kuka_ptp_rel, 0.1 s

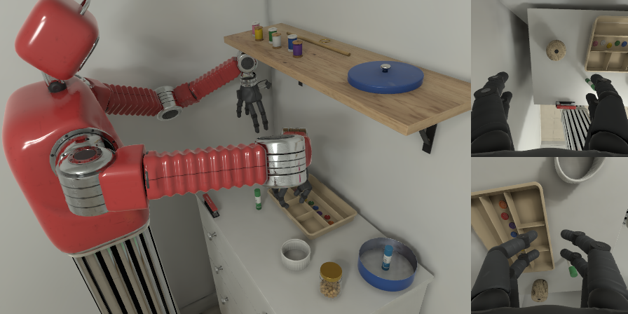R joints 85 19 -113 76 -86 61 63, 552 -72 124, 1 10 -100, -99 11 0, 36, tips 18 -26 147, 18 26 147, -18 26 147, -18 -26 146. L joints 56 23 -32 75 44 -115 114, 598 263 253, 0 0 -100, 0 -100 0, 126, tips 18 74 147, 18 -74 147, -18 -74 147, -18 74 147. Torso joints 716. Camera 59 -841 902, 32 77 -55, 89 -44 -10

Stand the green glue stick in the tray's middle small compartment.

R: PTP_REL {A1 -0.07, A2 -3.16, A3 -0.12, A4 -0.77, A5 -0.45, A6 1.18, A7 -1.08}
R: GRIP(36.5)
L: PTP_REL {A1 0.01, A2 0.01, A3 0.01, A4 -0.05, A5 0.01, A6 0.03, A7 -0.04}
